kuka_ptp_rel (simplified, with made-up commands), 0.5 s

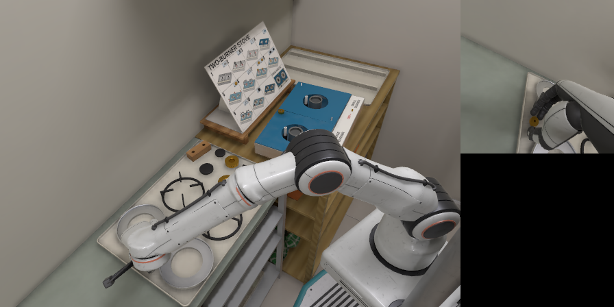R joints -62 45 78 -61 55 77, 497 588 26, 0 0 -100, 100 -1 0, 26, tips 21 43 177, 33 90 178, 9 90 178, -14 57 94, -30 55 85. Torso joints 494. Base. Camera -77 595 942, 60 -36 -71, -58 -81 -8

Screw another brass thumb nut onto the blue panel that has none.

GRIP(3.6)
SET_thumb({thumb_x 0.1, thumb_y 3.1, thumb_z 0.1})
SET_index({index_x 0.1, index_y -5.0, index_z -0.8})
SET_middle({middle_x 0.0, middle_y -9.3, middle_z 0.1})
